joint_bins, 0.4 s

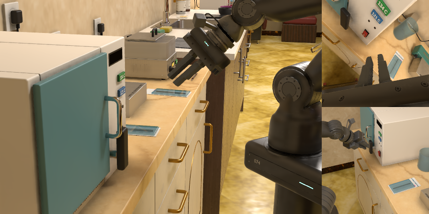R joints 75 -51 55 143 58 31 105, 438 -35 202, 61 -39 -68, 13 -81 58, 13. Camera 1077 900 467, -52 -81 -29, -84 54 0

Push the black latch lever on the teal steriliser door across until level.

138 78 199 122 171 88 178 0
